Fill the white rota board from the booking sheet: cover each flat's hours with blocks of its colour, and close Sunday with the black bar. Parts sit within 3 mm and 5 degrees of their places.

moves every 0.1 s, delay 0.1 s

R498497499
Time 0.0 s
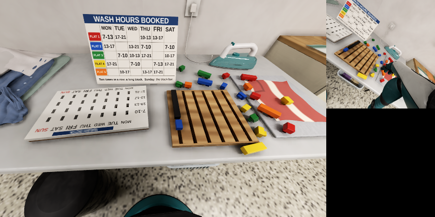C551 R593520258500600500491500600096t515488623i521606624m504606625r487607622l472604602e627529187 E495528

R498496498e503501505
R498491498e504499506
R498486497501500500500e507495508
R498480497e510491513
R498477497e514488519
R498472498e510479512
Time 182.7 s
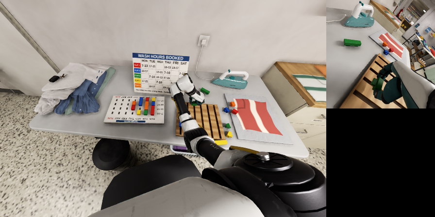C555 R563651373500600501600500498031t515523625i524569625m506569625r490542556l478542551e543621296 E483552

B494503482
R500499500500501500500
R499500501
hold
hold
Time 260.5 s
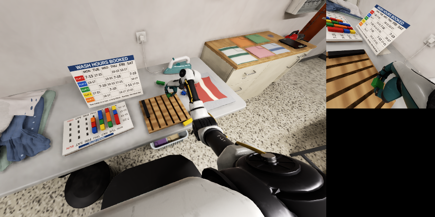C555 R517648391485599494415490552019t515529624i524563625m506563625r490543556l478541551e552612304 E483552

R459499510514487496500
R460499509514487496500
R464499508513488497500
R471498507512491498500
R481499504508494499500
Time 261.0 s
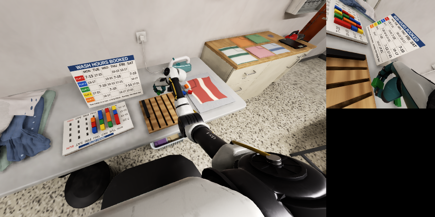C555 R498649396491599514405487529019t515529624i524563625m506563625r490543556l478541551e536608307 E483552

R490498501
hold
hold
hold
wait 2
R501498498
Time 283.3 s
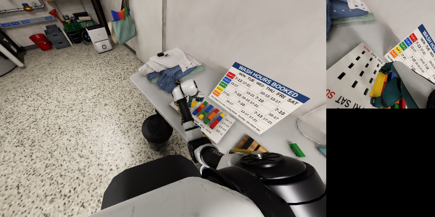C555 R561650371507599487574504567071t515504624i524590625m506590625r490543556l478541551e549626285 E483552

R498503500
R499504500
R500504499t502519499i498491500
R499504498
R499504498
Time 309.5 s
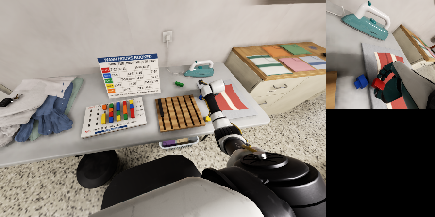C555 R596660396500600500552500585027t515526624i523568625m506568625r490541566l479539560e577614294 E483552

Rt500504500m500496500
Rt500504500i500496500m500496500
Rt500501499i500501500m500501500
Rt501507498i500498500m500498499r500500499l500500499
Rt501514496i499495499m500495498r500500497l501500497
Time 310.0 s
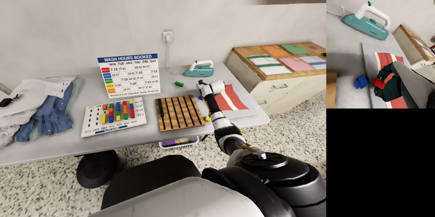C555 R596660396500600500552500585022t515528625i523565625m506565625r490541566l479539560e577614294 E483552

Rt501517495i499492498m500492497
Rm499492497r500500497l501501497
Ri499491497m499491497r500500497l501501497
hold
Rr500500497l500500498
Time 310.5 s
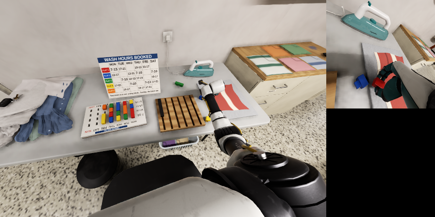C555 R596660396500600500552500585019t515531624i523565625m506565625r490540562l479540555e577614294 E483552

Rr500500497l500500498
R499496499
R499486499r500501497l500501498
R497475499500499500500
R488467499500494500500
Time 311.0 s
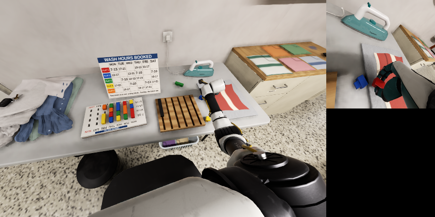C555 R596657396500600500552500585019t515531624i523565625m506565625r490541558l479540552e577614294 E483552

R477468499499488501500
R469476499499483502500r499501499l500501499
R465486499499481502500
R464494499499480502500
R464497499499480501500
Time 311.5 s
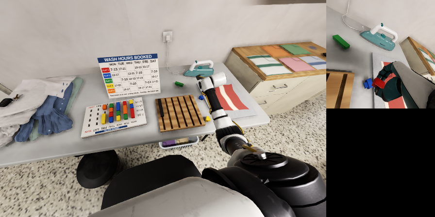C555 R584647396498600498530502595019t515531624i523565625m506565625r490542556l478542551e578614294 E483552

R464498499499480501500
R463498498498480501500
R464499499498480502500
R463499499498480502500
R464499499498481501500
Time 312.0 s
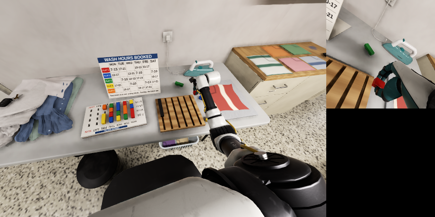C555 R568647395498600495500505600019t515531624i523565625m506565625r490542556l478542551e573615295 E483552

R464499499498481501500
R463499499499480501500
R464499499499480501500
R464499499498480501500
R464499499498481500500
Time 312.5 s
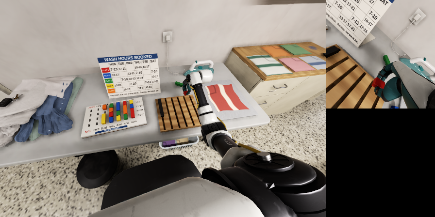C555 R550648395499600492466507594019t515531624i523565625m506565625r490542556l478542551e563615299 E483552

R463499498498481500500
R463499499498481500500
R464499499498481500500
R463499499498480500500
R464499498498480500500
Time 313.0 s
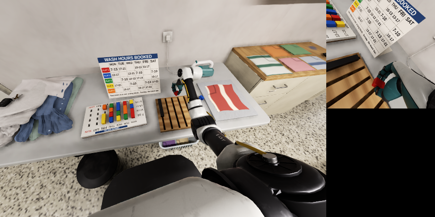C555 R533648395502599488437511577019t515531624i523565625m506565625r490542556l478542551e552612305 E483552

R464499499499481500500
R464499498499481500500
R464499498499481499500
R470498498499484499500
R478498499499488499500
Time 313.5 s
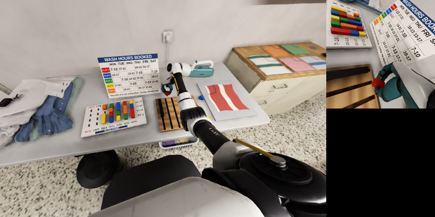C555 R514649394508599487414513549019t515531624i523565625m506565625r490542556l478542551e539604312 E483552

R488498499
R495498499500498500500
hold
hold
B500500503
B500500511
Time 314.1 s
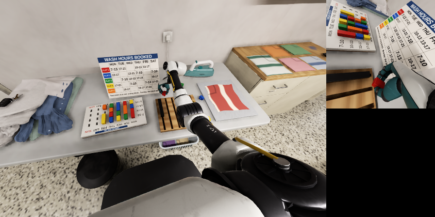C555 R509649394509599486410514542019t515531624i523565625m506565625r490542556l478542551e535600314 E483552

B500500523
B500500536
B500500548
B500500558
B500500565
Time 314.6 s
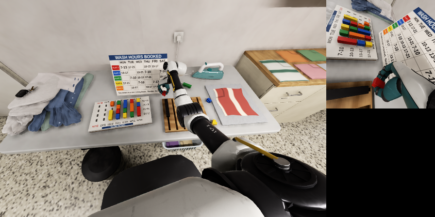C555 R509649394509599486411514542019t515531624i523565625m506565625r490542556l478542551e535600314 E483552

B500500573
B500500577
B500500578
B500500577
B500500576
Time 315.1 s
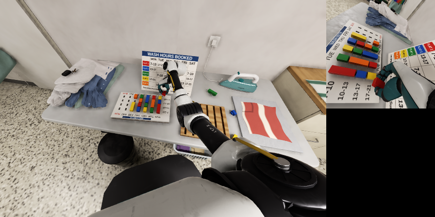C555 R509649394509599486411514542019t515531624i523565625m506565625r490542556l478542551e533600315 E483552

B500500572
B500500564
B500500556
B500500546
B500500535
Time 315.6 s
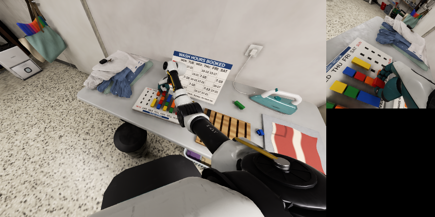C555 R510649394509599486411514542019t515531624i523565625m506565625r490542556l478542551e535600314 E483552

B500500522
hold
hold
hold
R499499499 B500500500
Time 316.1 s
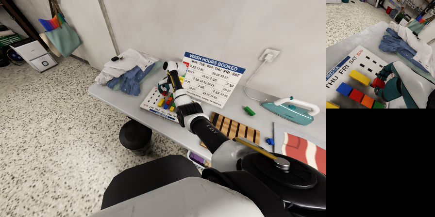C555 R510649394509599486411514542019t515531624i523565625m506565625r490542556l478542551e535600314 E483552

R500501499501499502500
R500503500502499503500
R501505499
R500504499501500501500
R500505499
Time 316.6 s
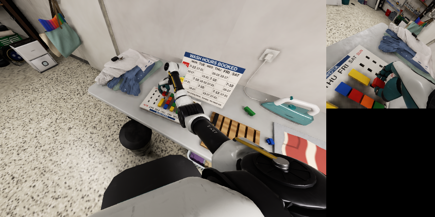C555 R510650394507599488410511542019t515531624i523565625m506565625r490542556l478542551e536600314 E483552

R500505499
R499505498
R499504498
R499504498
R500504498
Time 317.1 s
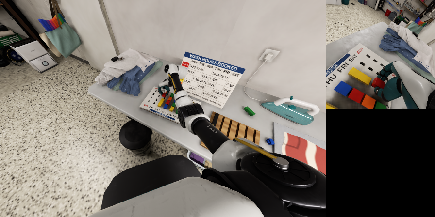C555 R510654394506599488410511542019t515531624i523565625m506565625r490542556l478542551e536601314 E483552

R500504498
R500504498
R499504499
R499503499
R499502500501500500500
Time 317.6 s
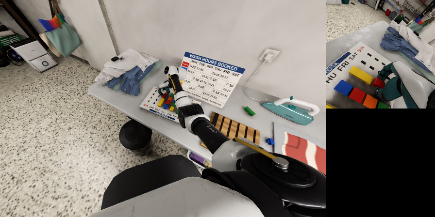C555 R510656394506599488410511542019t515531624i523565625m506565625r490542556l478542551e536601314 E483552

R499500501503500501500
R499500502505499503500
R500501499509499505500
R502502496510500506500t499516496r500501499
R503503495508500505500
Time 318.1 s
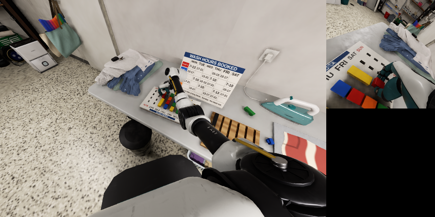C555 R509658395503600494409505542019t515530624i523564625m506564625r490542556l478542551e538603312 E483552

R502503496505500504500
R501503498
R501504498
hold
hold
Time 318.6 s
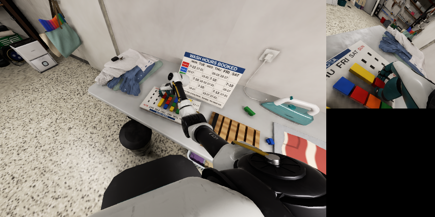C555 R510660394497600502409496542019t515530625i523564625m506564625r490543556l478542551e541610307 E483552

hold
Rt500508497i500496499m500496498
R500498499t500499500i500499500m500499500
Rt500498500i500502500m500502500
R500495499t500496500i500504500m500504500
R501486498t500496500i500505500m500505500
R504475497499502499500t500496500i500503500m500503500r500500501
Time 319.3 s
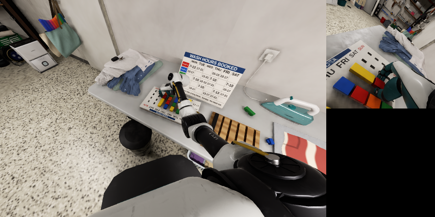C555 R510660394497600502409496542023t515528625i523566625m506566625r490543556l478542551e541610306 E483552

R514471492496508499500i500500501r500498504l500498504
R525475487492514498500i500499500r500499504l500499503
R534484484491517498500i500499500r500498507l501498505
R536490483491518497500i500501500l501499503
R536496482491519497500r500499505l500500502
